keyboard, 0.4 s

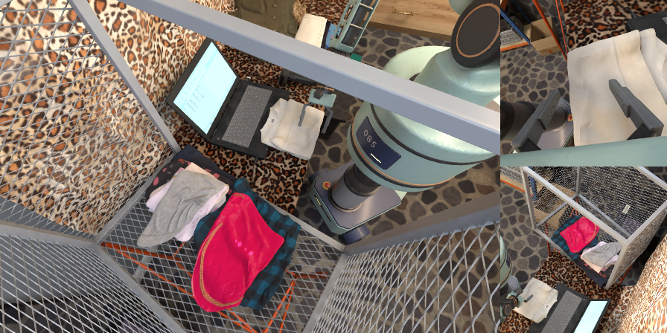R 201 737 510, -27 70 -67, -93 0 37, 80. Camera 1510, -4 90 43, 100 4 0

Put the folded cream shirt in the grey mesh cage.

> a4 f10 s4
